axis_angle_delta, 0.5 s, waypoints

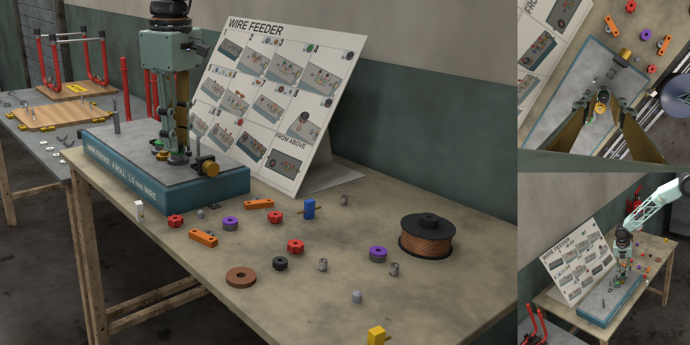R 820 313 949, 0 0 -100, -89 -45 0, 34. Base. Camera 309 -644 1308, 57 73 -38, 79 -61 1

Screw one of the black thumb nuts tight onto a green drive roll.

position: 0.0 0.0 0.1; rotation: 0.00 0.00 1.00 46.8
